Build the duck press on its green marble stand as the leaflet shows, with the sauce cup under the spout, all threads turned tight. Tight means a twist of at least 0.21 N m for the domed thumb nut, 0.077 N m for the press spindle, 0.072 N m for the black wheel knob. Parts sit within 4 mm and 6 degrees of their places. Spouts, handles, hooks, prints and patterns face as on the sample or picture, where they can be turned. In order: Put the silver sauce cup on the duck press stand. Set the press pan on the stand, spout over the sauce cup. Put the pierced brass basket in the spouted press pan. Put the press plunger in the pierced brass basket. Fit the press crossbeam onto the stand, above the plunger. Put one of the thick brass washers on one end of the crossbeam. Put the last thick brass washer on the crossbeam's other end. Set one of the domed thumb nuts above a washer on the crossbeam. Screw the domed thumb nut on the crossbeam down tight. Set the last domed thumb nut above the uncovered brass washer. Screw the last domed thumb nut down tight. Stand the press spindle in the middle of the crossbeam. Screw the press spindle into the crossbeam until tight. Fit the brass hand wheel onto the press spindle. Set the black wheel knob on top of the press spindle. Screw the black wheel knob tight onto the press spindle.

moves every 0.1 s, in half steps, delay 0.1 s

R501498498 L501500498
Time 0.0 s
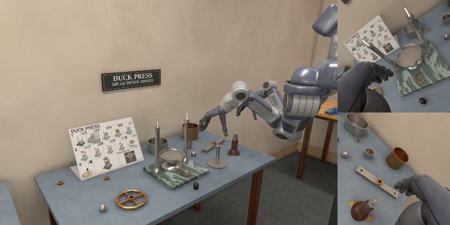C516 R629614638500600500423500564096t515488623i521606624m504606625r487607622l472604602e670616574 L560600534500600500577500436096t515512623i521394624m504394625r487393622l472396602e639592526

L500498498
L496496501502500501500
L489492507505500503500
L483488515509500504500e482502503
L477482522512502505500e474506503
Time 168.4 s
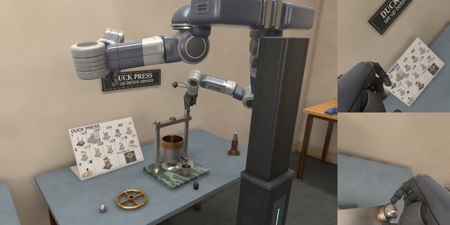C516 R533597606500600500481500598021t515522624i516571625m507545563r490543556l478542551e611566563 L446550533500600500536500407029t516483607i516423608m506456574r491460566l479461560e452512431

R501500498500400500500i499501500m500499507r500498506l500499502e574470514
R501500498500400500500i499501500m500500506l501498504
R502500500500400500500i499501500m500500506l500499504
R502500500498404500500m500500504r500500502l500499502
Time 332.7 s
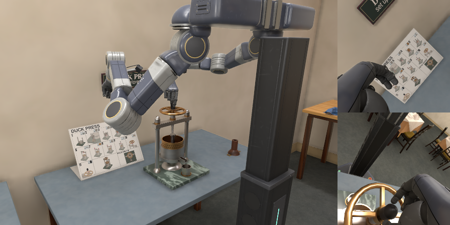C516 R512582588500600499525499403019t515523624i515571625m507543574r490540566l479540559e572527587 L446570531500600501537501407054t515488624i524418625m506419625r490460566l479461559e471555440

R503500497502502501500t500511500i500489500
R506500499502506501500t500508500i500492500
R506500499500512500500t501505498i501497498r500500499
R504500499500534500500t502513496i502489496m500500497r500500497l500500498e527508510
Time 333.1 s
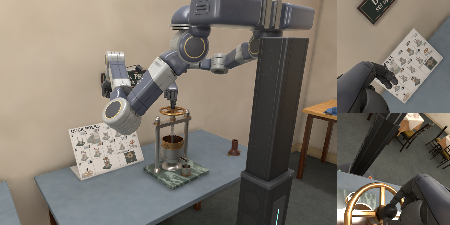C516 R512582588500600500524500403012t514527625i515566626m507543574r490540566l479540559e573528587 L446570531500600501537501407054t515488624i524418625m506419625r490460566l479461559e471555440

R504500499500568500500t503521492i503482493
R506498499500594500500t503520493i502483494m500500497r500500497l501500497
R506498499500602502500t503521494i502481494m500500497r500500497e599552499
R505498497500602502500m500500497r500500497l501501498
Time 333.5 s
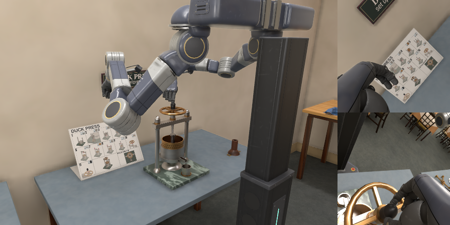C516 R512582588501600501487501401010t514529624i516565625m507543571r490540564l479540557e586534589 L446570531500600501537501407054t515488624i524418625m506419625r490460566l479461559e471555440

R505496497499602502500m500500497r500500497l500500498
R503498497498602500500m500500497r500500497l500500498e578544474
R503498497500602500500
R503498497500602500500t505519493m500500497r500501497l500501498
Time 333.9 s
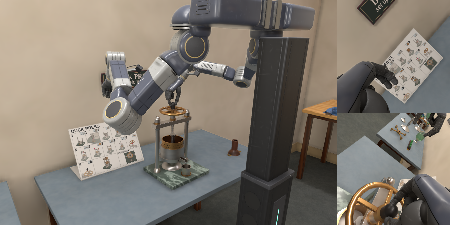C516 R512582588500600500421500439010t513530624i515565625m507543568r491540560l479540554e605545586 L446570531500600501537501407054t515488624i524418625m506419625r490460566l479461559e471555440

R501498498500602502500
R501498496502602501500
R501498496502602500500t504519494m500501498r499501499l500501499
R501498496500602500500
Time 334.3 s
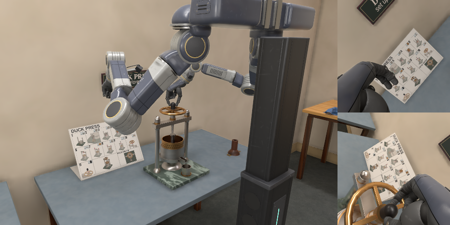C516 R512583588500600500401500511010t514530624i515565625m507544565r491541557l479541552e612554578 L446570531500600501537501407054t515488624i524418625m506419625r490460566l479461559e471555440

R501496498500604500500e440522482
R501496498502604500500r500502499l500500499
R501498498502602500500
R501498498502592500500e414492495
